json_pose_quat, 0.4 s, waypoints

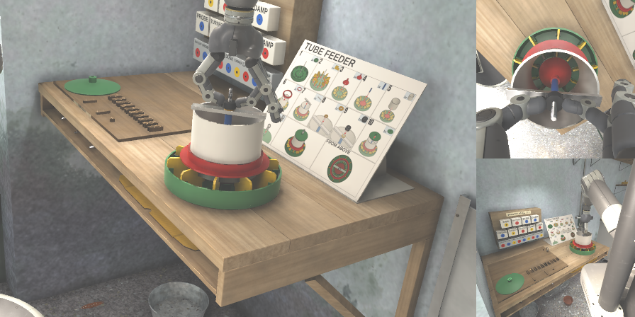R 702 0 1030, 0 0 -100, 100 -10 0, 22, tips 0 -25 158, 30 102 174, 0 20 160, -30 100 174. Camera 703 -1223 1433, 2 92 -40, 100 2 10
{"arm": {"position": [0.702, 0.000, 1.030], "rotation": [0.001, 0.740, 0.672, -0.001], "gripper": 0.022, "thumb": [0.000, -0.025, 0.158], "index": [0.030, 0.102, 0.174], "middle": [0.000, 0.020, 0.160], "ring": [-0.030, 0.100, 0.174]}}

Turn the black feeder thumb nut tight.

{"arm": {"position": [0.702, -0.003, 1.029], "rotation": [0.000, 0.962, 0.274, -0.001], "gripper": 0.007, "thumb": [0.000, -0.017, 0.154], "index": [0.030, 0.109, 0.169], "middle": [0.000, 0.006, 0.153], "ring": [-0.030, 0.097, 0.176]}}
